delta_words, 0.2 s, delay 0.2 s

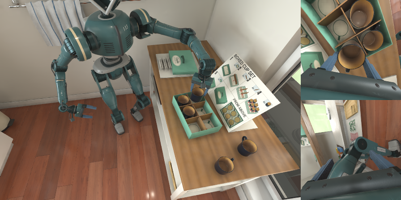R -459 1008 671, 86 50 12, -48 86 -14, 110. L 300 712 633, 0 100 -2, -87 1 49, 74. Base. Camera 1616, 0 78 62, 100 0 0

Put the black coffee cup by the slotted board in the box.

R right 0 L left 1 down 49 close 14
